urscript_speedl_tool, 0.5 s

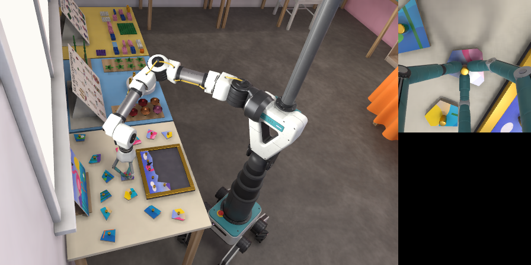R -151 1307 909, 0 100 0, 98 0 19, 8, tips 0 -11 199, 9 5 200, -8 5 200. Base. Camera 1328, 11 72 69, 99 -16 0

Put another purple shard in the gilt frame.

speedl(in_tool([-0.009, 0.048, -0.072, 0.00, 0.00, 0.08]), a=5)
rq_move(255)
set_thumb([0.000, 0.000, 0.000])
set_index([0.000, 0.000, 0.000])
set_middle([-0.002, 0.001, 0.000])
set_base([0.000, 0.000, 0.000])
